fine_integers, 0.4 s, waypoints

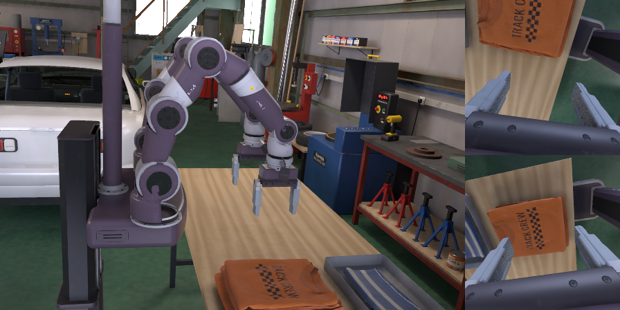R 379 -175 1204, 1 0 -100, -100 -3 -1, 94. L 367 57 1205, 0 -1 -100, -100 -4 0, 94. Base. Camera 21 -1219 1654, 21 94 -27, 98 -19 7
37885,-17486,120390,-22538,21777,-46,9383,36705,5695,120468,22600,-21730,64,9384,0,0,0

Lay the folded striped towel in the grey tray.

done
